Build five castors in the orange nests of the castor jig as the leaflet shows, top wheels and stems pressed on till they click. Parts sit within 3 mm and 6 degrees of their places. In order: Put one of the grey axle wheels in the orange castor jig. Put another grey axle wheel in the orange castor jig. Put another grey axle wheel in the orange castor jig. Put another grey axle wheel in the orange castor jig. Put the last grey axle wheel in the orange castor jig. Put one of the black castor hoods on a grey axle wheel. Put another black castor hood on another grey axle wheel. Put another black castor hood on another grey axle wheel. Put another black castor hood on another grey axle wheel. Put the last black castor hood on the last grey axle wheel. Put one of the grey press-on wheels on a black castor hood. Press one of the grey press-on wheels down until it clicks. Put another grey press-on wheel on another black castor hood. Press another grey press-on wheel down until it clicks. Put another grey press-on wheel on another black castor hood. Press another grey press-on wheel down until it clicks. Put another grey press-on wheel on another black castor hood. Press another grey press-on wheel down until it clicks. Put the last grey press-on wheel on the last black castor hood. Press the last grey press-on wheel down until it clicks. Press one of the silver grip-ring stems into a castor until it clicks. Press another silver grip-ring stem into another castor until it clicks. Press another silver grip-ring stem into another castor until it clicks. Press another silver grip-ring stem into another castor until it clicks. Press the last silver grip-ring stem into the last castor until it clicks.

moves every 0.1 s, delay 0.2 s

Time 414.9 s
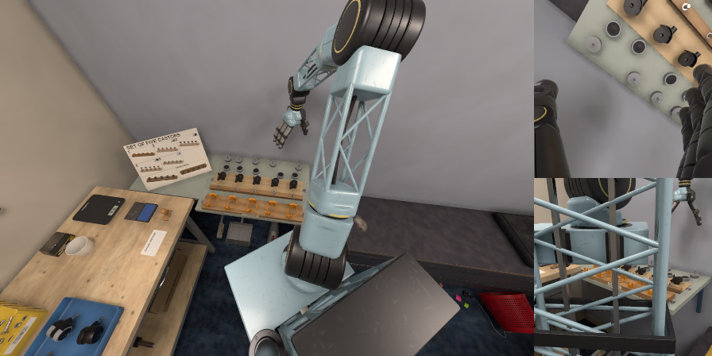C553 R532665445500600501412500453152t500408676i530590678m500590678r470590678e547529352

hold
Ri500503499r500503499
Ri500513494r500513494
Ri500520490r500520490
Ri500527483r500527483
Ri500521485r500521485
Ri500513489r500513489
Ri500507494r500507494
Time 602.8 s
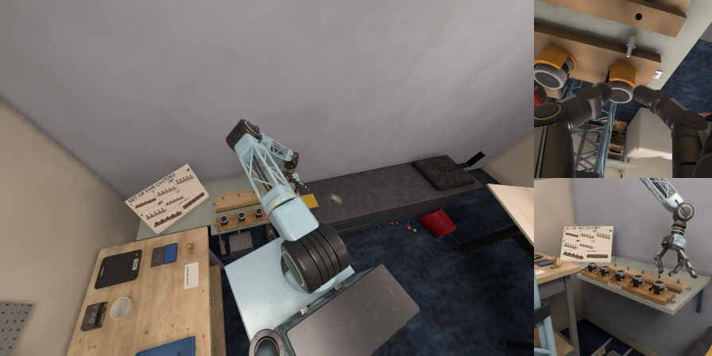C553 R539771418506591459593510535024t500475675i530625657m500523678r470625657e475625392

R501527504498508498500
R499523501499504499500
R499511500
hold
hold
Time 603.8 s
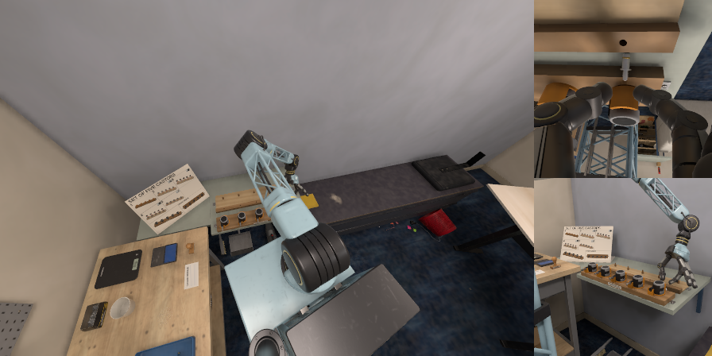C553 R538782421501589454599506514024t500475675i530625657m500523678r470625657e481639394

R499516499
R500513500
R500510500e501510499
R500507500e500508499
R500504500
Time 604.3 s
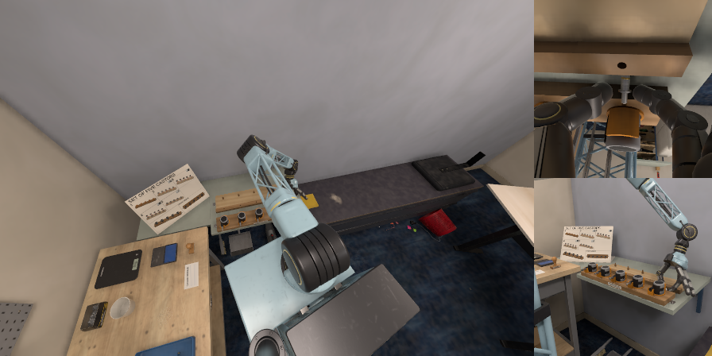C553 R538792420501589455599506514024t500475675i530625657m500523678r470625657e483646395

hold
hold
Rm500501501
hold
Rt500502501m500498501
Rt500504500m500496500
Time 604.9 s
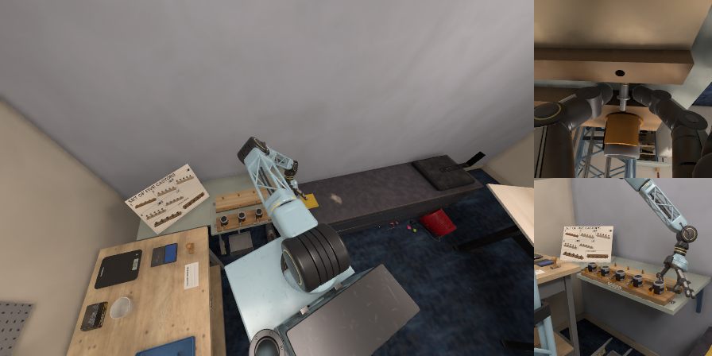C553 R538794420501589455599506514023t500475675i530625657m500522677r470625657e483648394

Rt500504500m500496500
Rt500505500m500495500
Rt500504500m500496500
Rt500504500m500496500
Rt500505500m500495500
Rt500501500m500498500
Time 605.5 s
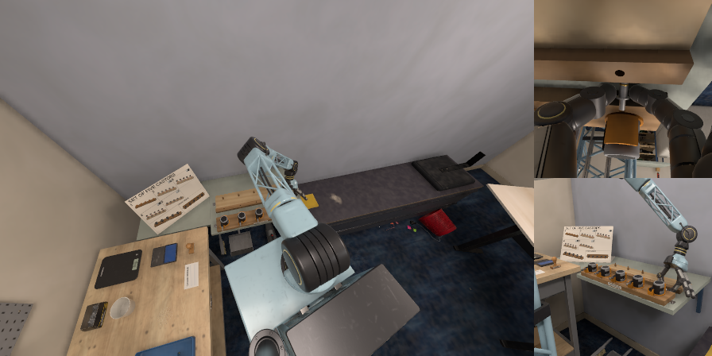C553 R538794420501589455599506514013t500480676i530625657m500517678r470625657e483648394

Rt500503499i500498502m500494498r500497503
Rt500505497i500493506m500490495r500493506
Ri500491507m500490496r500493506
Rt500504499i500492507m500495499r500492506
Rt500502500i500492506m500498500r500492506
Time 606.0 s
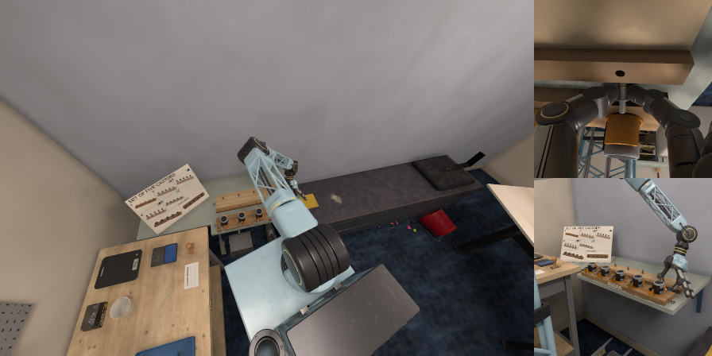C553 R538794420501589455599506514007t500483675i530622659m500514677r470622659e483648394

Ri500494505r500492506
Ri500498502r500494504
Rt500503499r500497502
Rt500504499i500502498m500496499r500498501
Rt500505498i500501499m500495498r500497502
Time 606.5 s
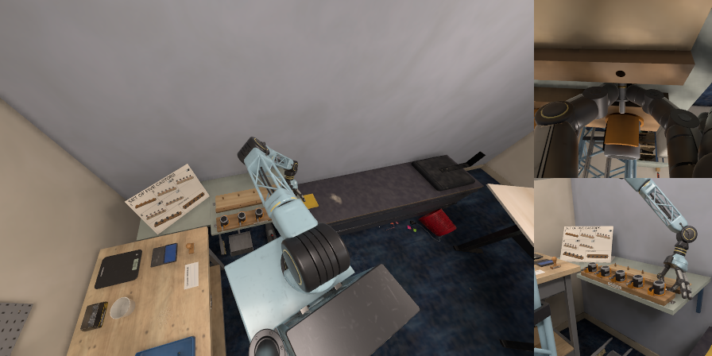C553 R538794420501589455599506514007t500483676i530613667m500513677r470611668e483648394

Ri500500499r500496502
Ri500499500m500494498r500495503
Rt500505498i500499501m500492497r500495503
Rt500506498i500498501m500491497r500494503
Ri500498501
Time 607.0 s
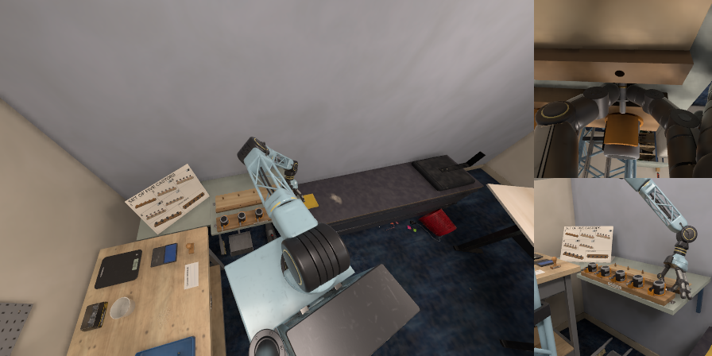C553 R538794420501589455599506514007t500484675i530611668m500514678r470605671e483648394

R499498500t500510496i500498501m500486494
R499494500t500512495i500494504m500482492r500497501
R499491501t500512495i500492505r500497501
R500489501t500512495m500481492r500497501
R500484501r500498501
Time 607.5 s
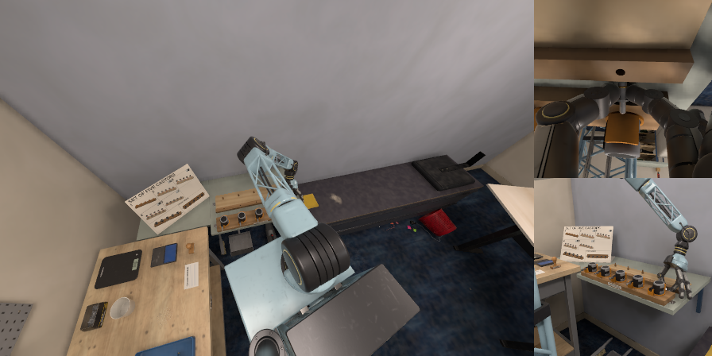C553 R538794420501589455599506514005t500484675i530611668m500513677r470599674e482647394

R500475501t500508497i500496502m500488495r500498501
R500468502t500505498i500496502m500493497e492477499
R500467501i500496502e491477498
R500475501i500496502m500491497
Rm500492497
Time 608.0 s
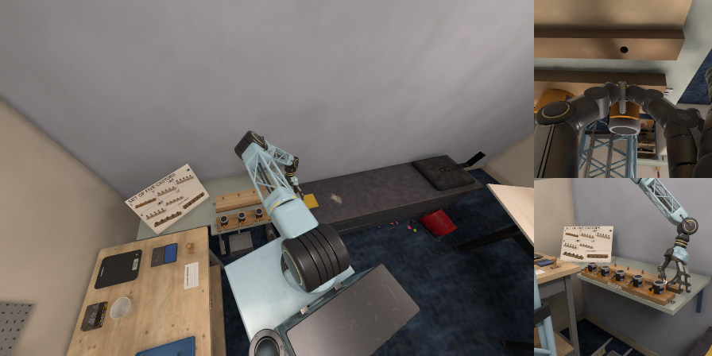C553 R538783421501590456599506514005t500484675i530602673m500513678r470595676e480639394

Ri500497501m500491496
R500500500m500492497
Ri500498501
Ri500498501
hold
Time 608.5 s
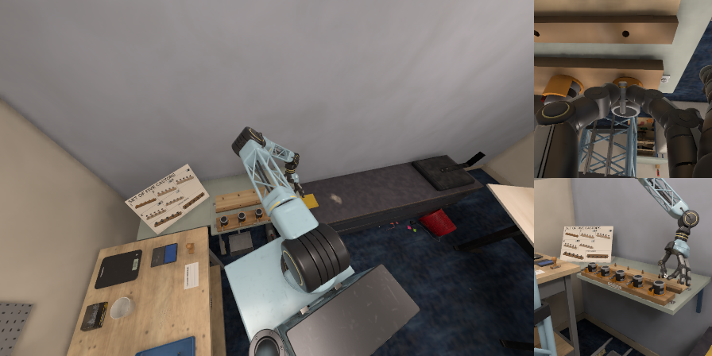C553 R538777421501589455599506514006t500484675i530597676m500513678r470594676e479634394

R500494499500499501500
R500484498501496501500
R500478497502491502500
R499482495503485503500
R500490493504482504500m500490496e489479494
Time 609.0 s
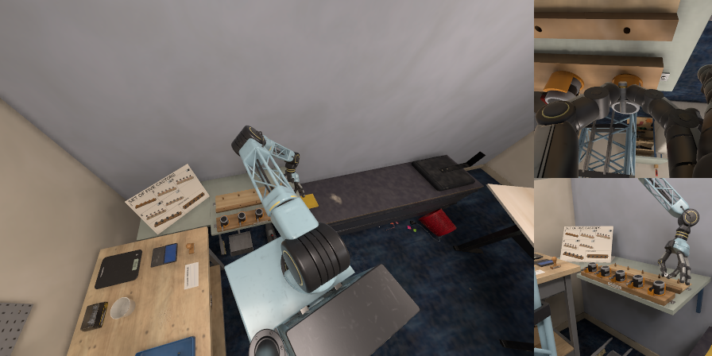C553 R538774420501590456598507517006t500484675i530595676m500514678r470594676e478632394

R501494493504481505500t500507497m500488495e492481495
R501495493504481505500t500508497m500486494e494483496
R500496493504481504500t500510496m500485493
R500498493504481504500t500511496m500483493
R500498493504481504500t500512495m500481492
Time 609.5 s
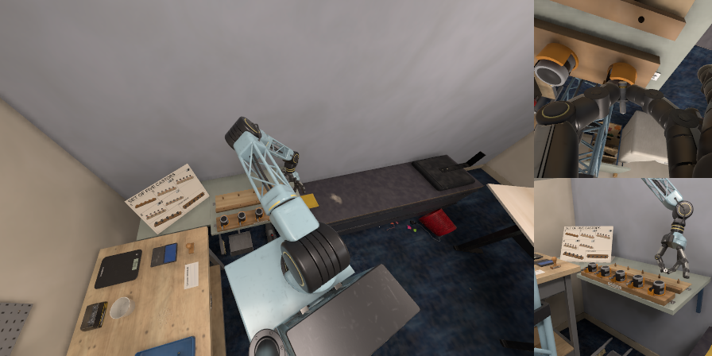C553 R538768418506593463588512545005t500484675i530595676m500513677r470594676e474620392

R501498493504481505500
R501498493504481505500
R500498493504481505500e507480500
R500499493504481504500
R501499492504481504500
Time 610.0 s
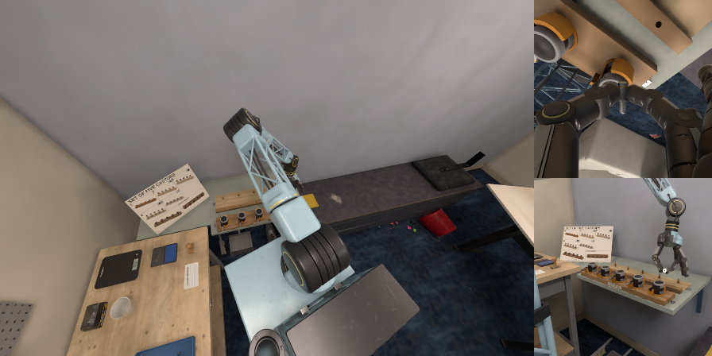C553 R538768415510596472569514571005t500485675i530595676m500513677r470594676e475610391

R501499493504481505500
R502498493504481506500
R501499493504481506500
R501499493504481506500
R501499493503481506500
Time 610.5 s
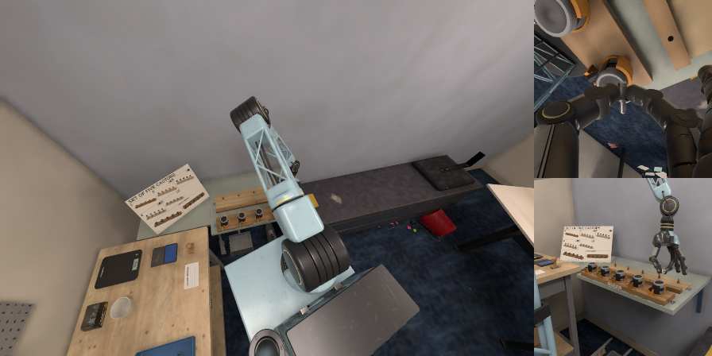C553 R539768411509598483537512592005t500485675i530595676m500513677r470594676e485599393

R501499493503482506500
R501499493503482507500e554481505
R501500492503482507500e560484504
R502499494503481508500
R501500494502481508500
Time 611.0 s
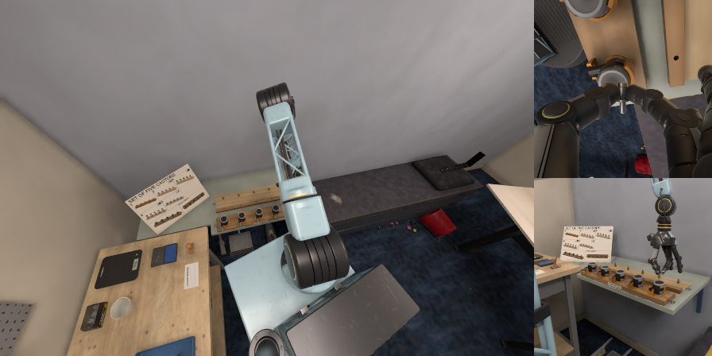C553 R539767408503600491503508600005t500485675i530595676m500513677r470594676e508588396

R502499494502482508500
R501500493502482508500
R501500493502482508500
R502500494501482509500
R502500494501482509500
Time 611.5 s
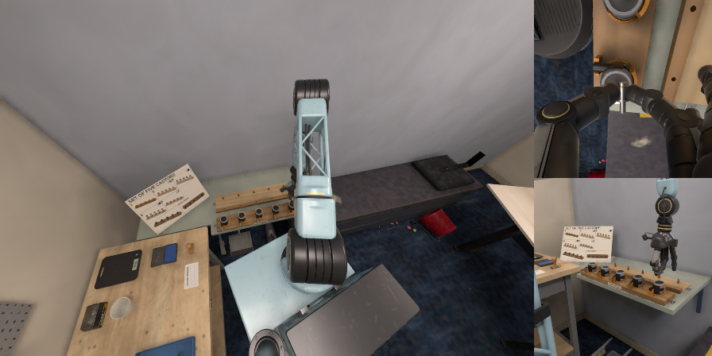C553 R540767405493600495470503595005t500485675i530595676m500513677r470594676e538583396

R502500494501482509500
R501501493501482509500
R502501494500482509500
R501501494500482509500e515506499
R502500495500482508500e513506499
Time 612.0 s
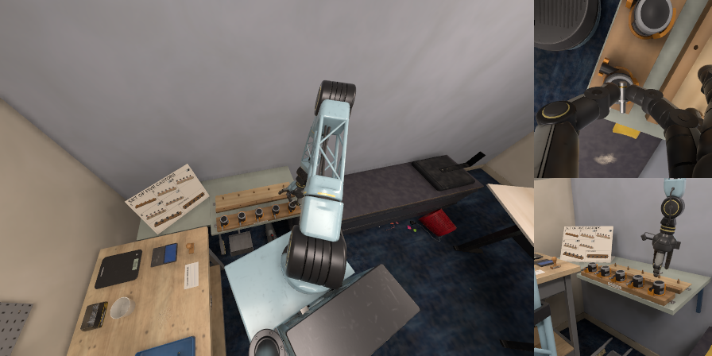C553 R540767402480598493441494580005t500485675i530595676m500513677r470594676e557585393

R502501495500482509500e513507499
R502501494499482509500e511509500
R502501494499482509500e510509500
R501501495499482509500e508509501
R501501495499483509500
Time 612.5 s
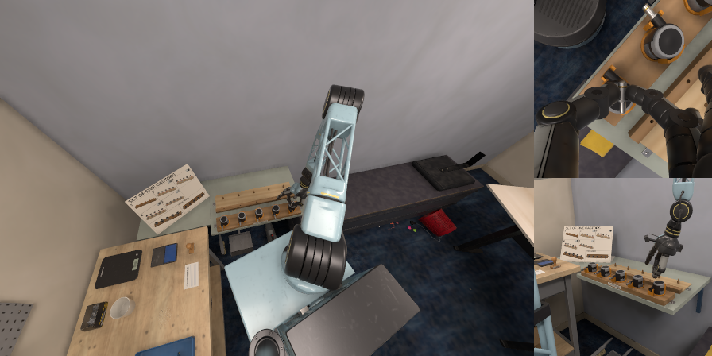C553 R541768399470594485421485560005t500485675i530595676m500513677r470594676e564588393

R501501495499483509500
R501502495499482509500
R501502494499482509500
R501501495499482508500
R501502494499482508500
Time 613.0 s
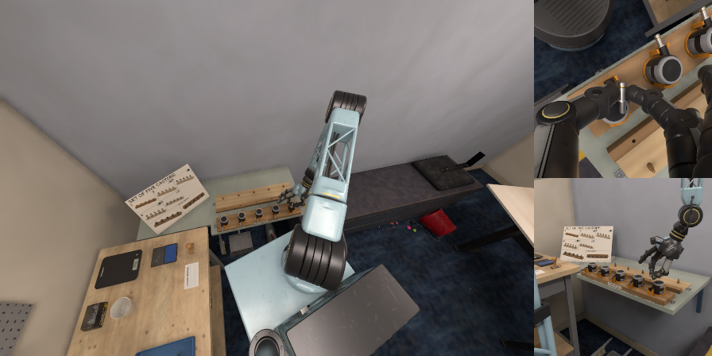C553 R541768395462588472409471530005t500485675i530595676m500513677r470594676e568594393

R500503494499482509500
R501504493499482509500
R501506491499482509500e497517505
R502511488499485507500e498519505
R503518482499489505500
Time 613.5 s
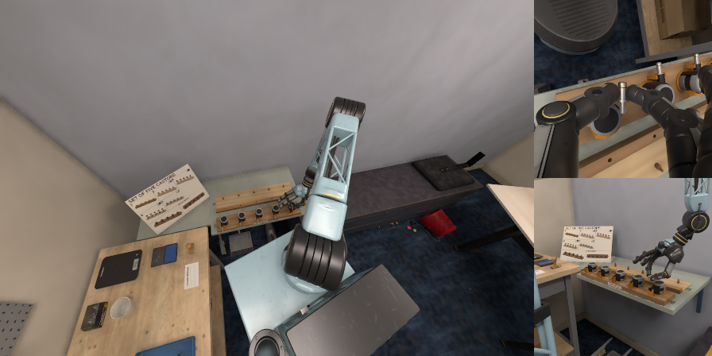C553 R542769392460582458410457501005t500485675i530595676m500513677r470594676e570600395

R505524478499493503500
R506526477
R504520483t500510496i500499500m500484493
R501509491t500508497m500486494
Rt500507497m500488495
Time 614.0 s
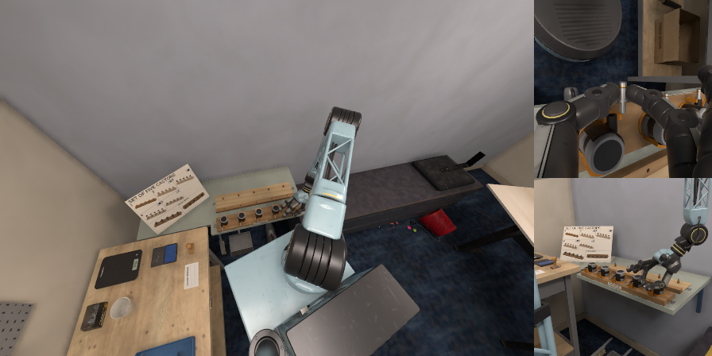C553 R543779383462578450415449486005t500485675i530595676m500513677r470594676e571612396

Rt500504499m500492497
R500500500
R500501501t500505498
R499506505
R498511510501499500500
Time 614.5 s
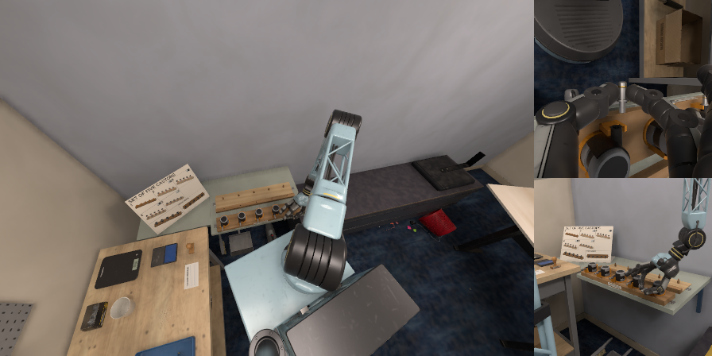C553 R544781381462578450415449486006t500484676i530594677m500513678r470594676e573613396

R498511513
R498506511
R499502507
hold
hold
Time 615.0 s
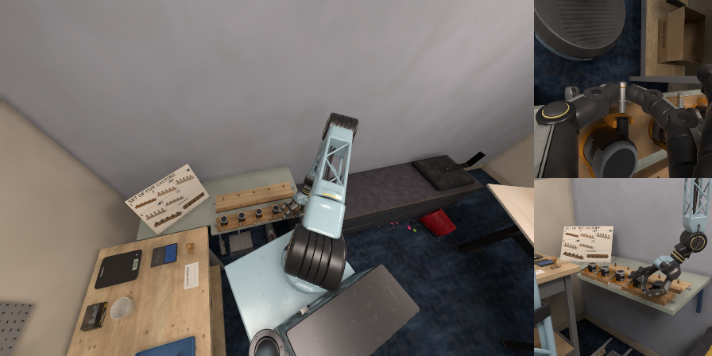C553 R543785385462578450415449485006t500484676i530594677m500513678r470594676e571618397

hold
R500499501
R499499503
R499500504
R499500504
R499500504
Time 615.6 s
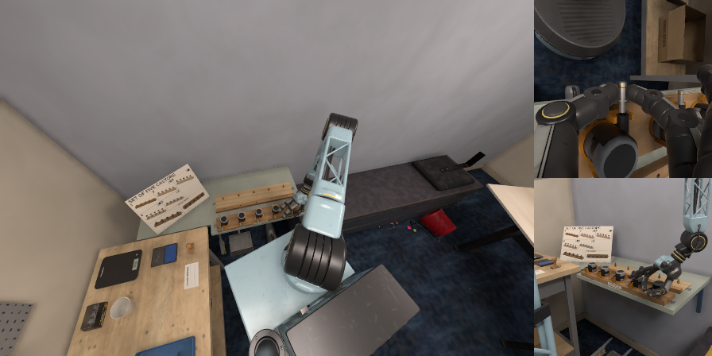C553 R543785387462578451415450485006t500484676i530594677m500513678r470594676e571618397

R499500505
R499500505
R499500504
R499500503
hold
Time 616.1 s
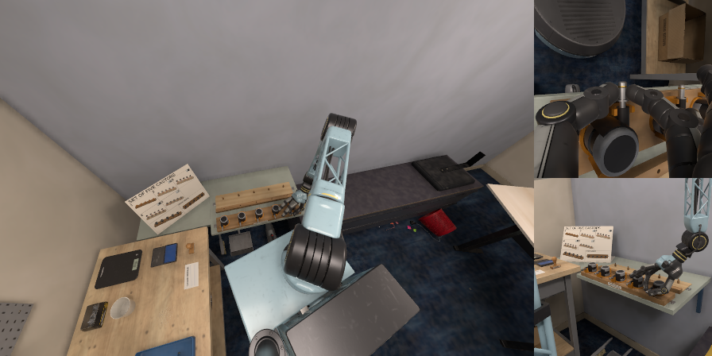C553 R543785389462578450415450485006t500484676i530594677m500513678r470594676e570618397

hold
hold
R499500503t500508497i500501499m500488495r500501500
R498500506t500509497m500487495
R498500507i500501500m500487494
R498500508t500510496m500485494
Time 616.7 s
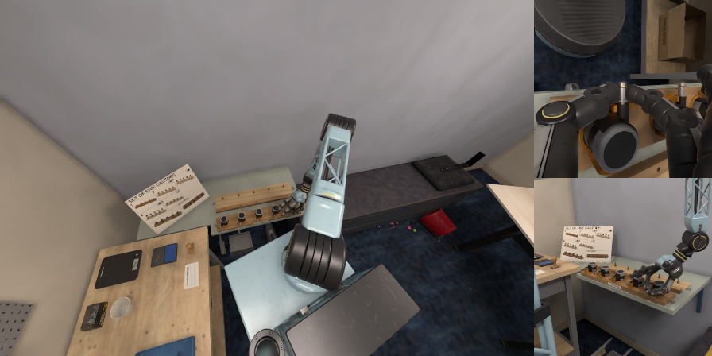C553 R542785390462578451415450485006t500484676i530594676m500513678r470595676e570618398

Rt500512495m500482492r500499500
Rt500514494m500479490
Rt500516493m500476488
Rt500518491m500473486
Rt500520490m500471484
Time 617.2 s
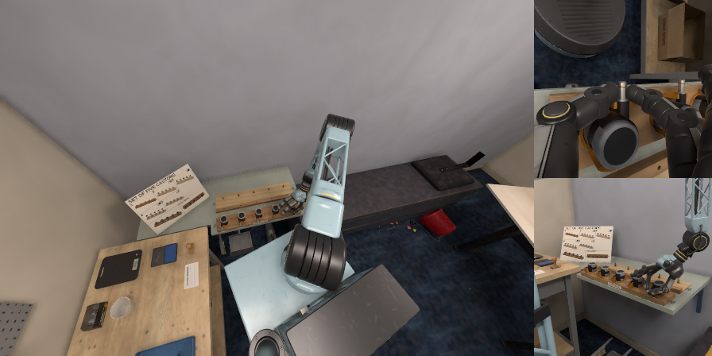C553 R542785391462578450415449485005t500484676i530595676m500512678r470594676e569619398

R499500505t500510496m500485493
R500499502t500499500m500500501
R500499500m500501500e499497500
Rt500499500e497499501
Rt500499500m500500499
Rt500499500m500501500
Rt500495500i500502499m500505500r500502499
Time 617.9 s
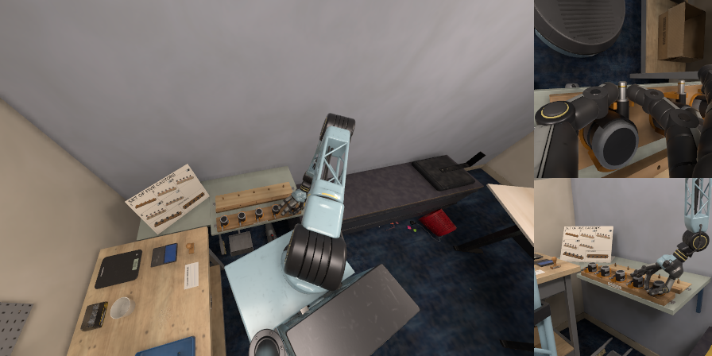C553 R542785391462578450415450485008t500483676i530595676m500514678r470594676e569618398

Rt500492500i500515492m500509500r500515492
R502497496t500491500i500517491m500507500r500520489
R507492488t500493499i500516490r500520488
R513482485t500498500i500514490r500516489
R517471489t500501500i500512491r500510492
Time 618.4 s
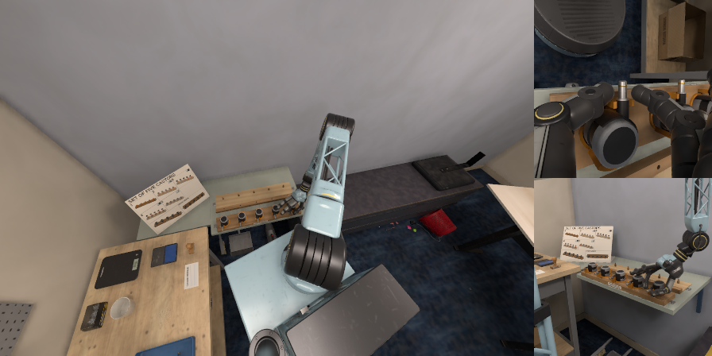C553 R542785390462578450415450485022t500476676i530607670m500522678r470607670e569618398

R510464496503501498500t500498500i500509493m500505500r500506495
R496462501508502495500t500494500i500504496m500508500r500502498
R481465505512502492500t500492500m500509500r500504497
R472471507514502490500e469448495
R468476508515502489500t500496500r500502498
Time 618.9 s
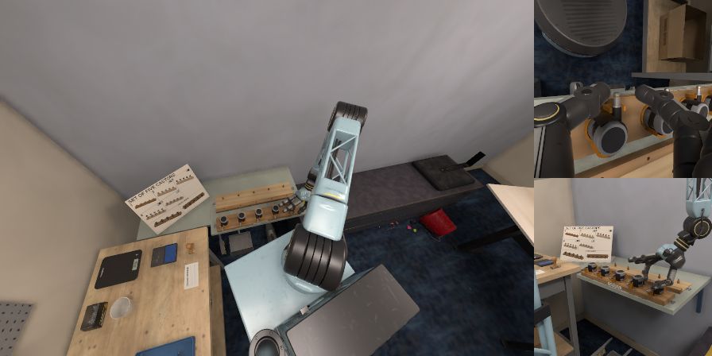C553 R546771386464582455413453483032t500471676i530623659m500527678r470622659e572601393

R465478508516503489500
R462476506516503489500m500501500
R456472504515502490500
R452470502513501492500
R450470499510501494500
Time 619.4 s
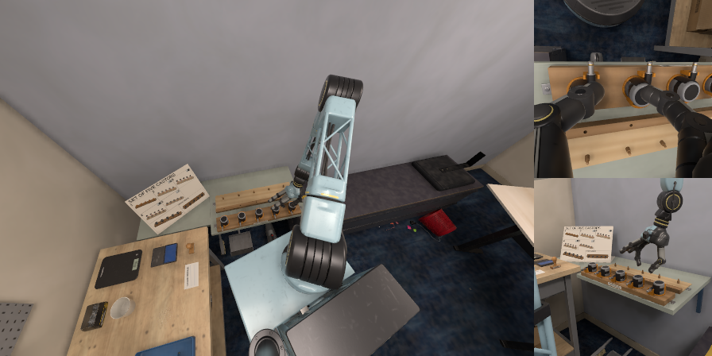C553 R533759390478595478406473478044t500465676i530624657m500532678r470625657e555577391

R451471497507500496500
R450471496506500496500
R454474496505500497500
R461478496504500497500
R476485497
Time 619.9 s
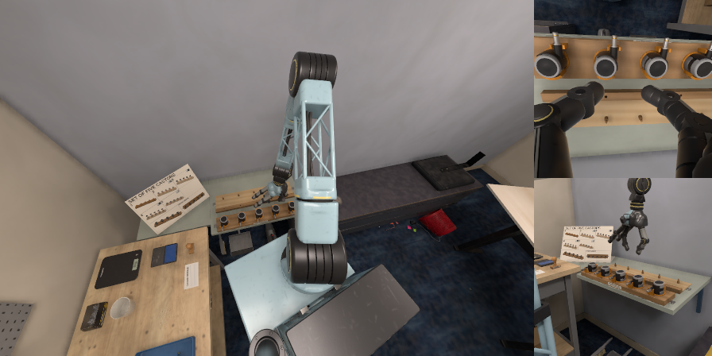C553 R506743390490599498403489477045t500465676i530624657m500533678r470625657e526560384

R490493500501499499500
hold
R500500500
hold
hold
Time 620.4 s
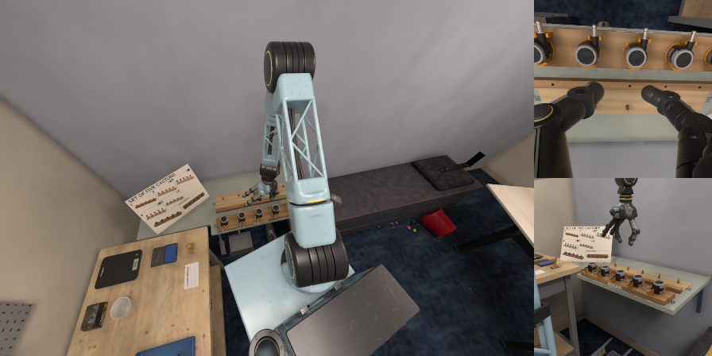C553 R495737390493600502403493476045t500465676i530624657m500533678r470625657e512553378

hold
hold
hold
hold
hold
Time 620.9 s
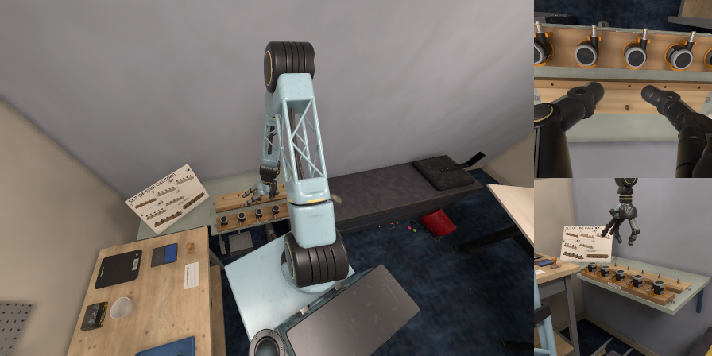C553 R495737389493600502403493476045t500465676i530624657m500533678r470625657e512553377

hold
hold
hold
hold
hold
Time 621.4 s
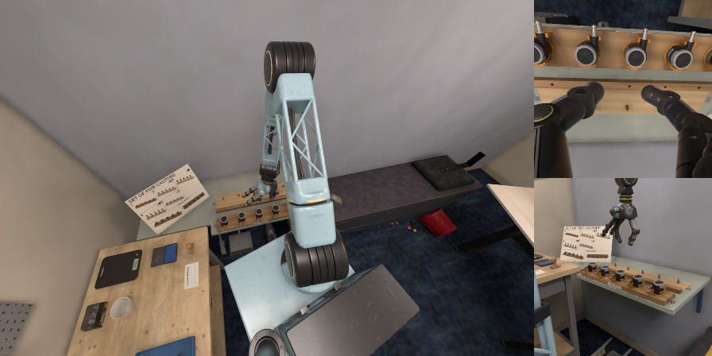C553 R495737389493600502403493476045t500465676i530624657m500533678r470625657e512553377

hold
